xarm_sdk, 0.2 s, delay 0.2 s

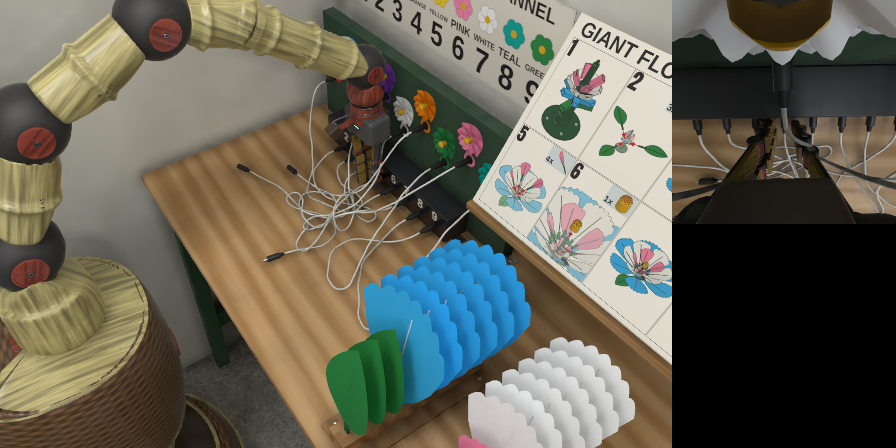R 709 50 36, 6 0 -100, 10 -100 0, 24. Camera 179 -831 919, 32 63 -71, 88 -48 -4
arm.set_servo_cartesian([709.4, 49.9, 36.4, 179.8, -3.4, 5.5])
arm.set_gripper_position(152)

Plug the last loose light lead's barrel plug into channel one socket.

arm.set_servo_cartesian([700.5, 50.6, 84.5, 179.7, -3.3, 6.5])
